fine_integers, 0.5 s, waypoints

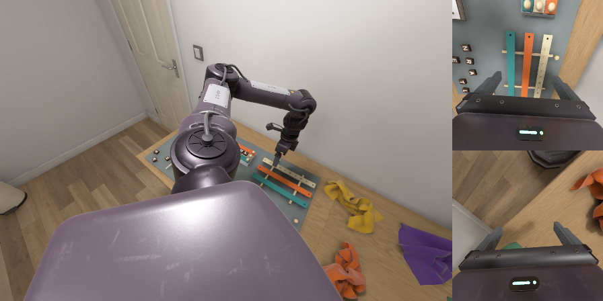R 491 -266 903, 0 0 -100, 0 100 0, 110. L 431 468 989, 0 0 -100, 77 64 0, 110. Base. Head 77 49. Camera 73 78 1573, 15 63 -76, 97 -23 0
49149,-26571,90300,-13,-31396,24,11000,43102,46802,98907,13284,28437,-58,11000,0,0,0,13360,8630

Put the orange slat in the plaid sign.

49162,-26574,90288,-11,-31406,6,11000,43011,46887,88514,13317,28490,-11,6211,-1,-8,-1,13339,8635
